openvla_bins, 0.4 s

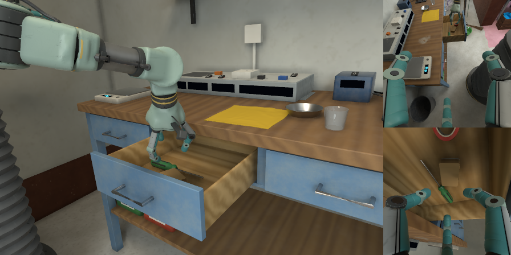R -65 52 711, -1 76 66, -100 -3 1, 72, tips 0 -44 146, 38 22 147, -38 22 147. L -590 -360 1004, 70 70 -17, -31 7 -95, 142, tips 0 82 147, 71 -41 147, -71 -41 147. Camera 380, -6 -95 -32

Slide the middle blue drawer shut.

93 116 75 131 136 124 90 128 136 128 121 124 127 135 124 127 128 128 128 128 128 128 255 128 128 128 128 128 128 128 128 128
